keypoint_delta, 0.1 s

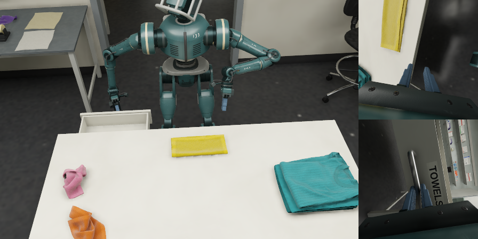R -462 1615 1656, 29 16 -94, 2 -99 -16, 14. L 201 1409 1472, -13 83 -54, -3 55 84, 29. Base. Camera 2281, -3 71 70, 100 4 0

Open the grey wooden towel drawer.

R500499512500485498499512503 L501500501499500499499500499 B500500500
